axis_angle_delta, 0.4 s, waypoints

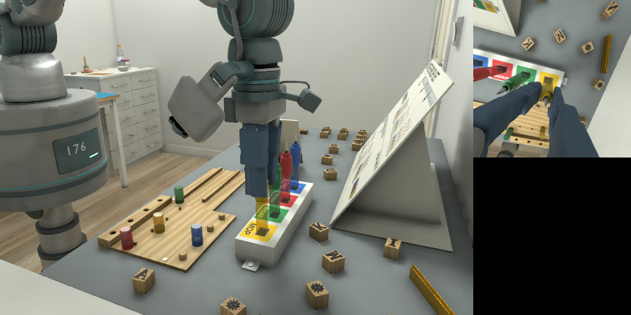R 740 -174 118, 1 -1 -100, -4 -100 1, 19. Base. Camera 915 -613 336, -40 85 -34, 91 42 -2

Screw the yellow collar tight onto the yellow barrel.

position: 0.2 -0.4 0.0; rotation: -0.02 0.01 1.00 7.8; gripper: 3.4
base: 0.0 0.0 0.0
